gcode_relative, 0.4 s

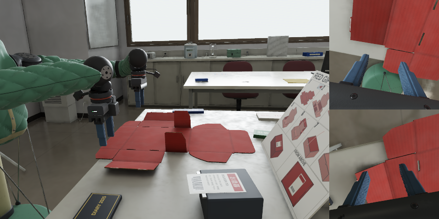R 733 -50 845, 0 7 -100, -23 97 6, 55. L 636 356 844, 3 -7 -100, 22 -97 7, 55. Base. Camera 1190 -664 1142, -37 89 -28, 92 38 -3

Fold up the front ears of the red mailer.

T1 G91 G1 X-21.2 Y20.1 Z-58.5
T2 G91 G1 X-9.9 Y-27.8 Z-58.6 A0.0 B0.1 C0.0 S55.4
